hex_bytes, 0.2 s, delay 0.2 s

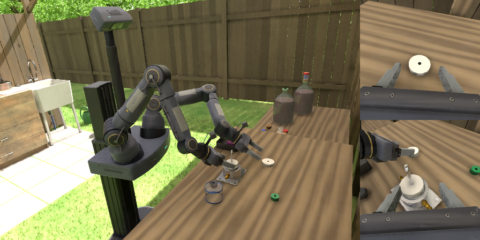R 164 610 966, 78 57 26, 32 -1 -95, 77. L 348 654 1089, 77 54 -33, -39 0 -92, 78. Base. Camera 1560, -3 37 93, 100 8 0

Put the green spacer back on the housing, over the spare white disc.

851A3E90972A81C8988797FF8028078008008004AE800800800
